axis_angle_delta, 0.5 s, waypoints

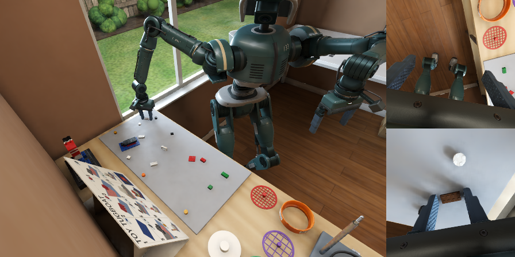R -133 -566 20, 0 0 -100, -48 -88 0, 42. L 475 20 311, 0 0 -100, 0 -100 0, 110. Base. Camera 851 -540 797, -71 18 -68, 28 96 -4

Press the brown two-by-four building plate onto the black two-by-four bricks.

right position: -0.1 0.1 -0.1; rotation: 0.40 0.84 0.37 0.4; gripper: 0.2
left position: 0.0 0.0 0.0
base: 0.0 0.0 0.0
